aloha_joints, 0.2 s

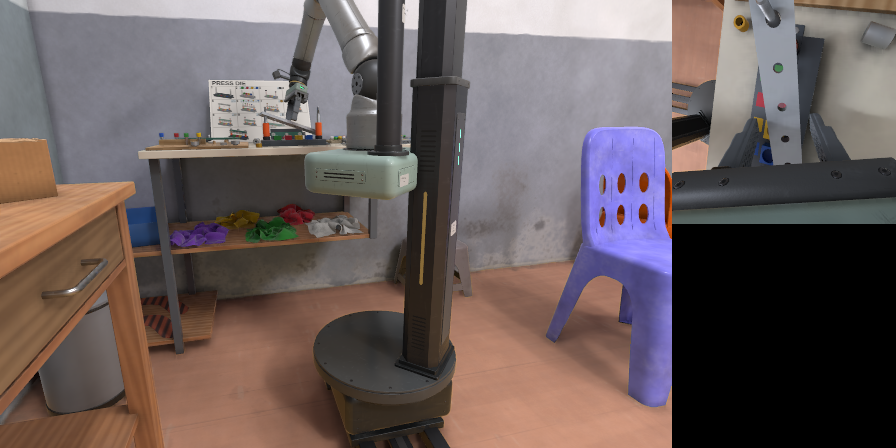R joints 29 35 -9 87 23 73 75, 509 -250 896, 0 36 -93, 86 -48 -18, 54. Torso joints 421. Base. Camera -402 906 876, 51 -82 -26, -85 -52 -1
[0.506, 0.611, -0.156, 1.521, 0.401, 1.269, 1.302, 0.49, 0.421, 0.000, 0.000, 0.000]

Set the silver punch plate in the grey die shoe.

[0.500, 0.619, -0.154, 1.539, 0.406, 1.243, 1.299, 0.49, 0.421, 0.000, 0.000, 0.000]
